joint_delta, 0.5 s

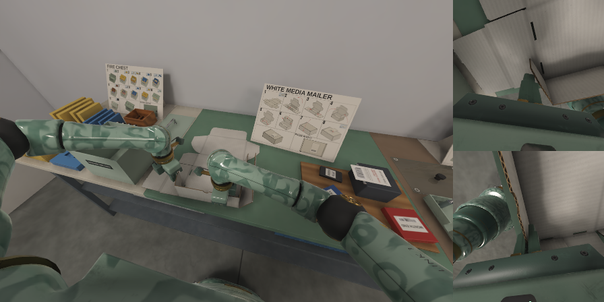R joints 61 -5 -81 81 92 -116 27, 378 98 894, 1 1 -100, 100 6 1, 3. L joints 88 61 -108 109 101 -81 47, 412 313 911, 0 0 -100, -45 -89 0, 0. Torso joints 383. Base. Head 14 46. Camera 129 21 1421, 68 17 -72, 25 -97 0

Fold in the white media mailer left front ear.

R499501502500501502492498 L507417488529485493810500 B500500500 E499500
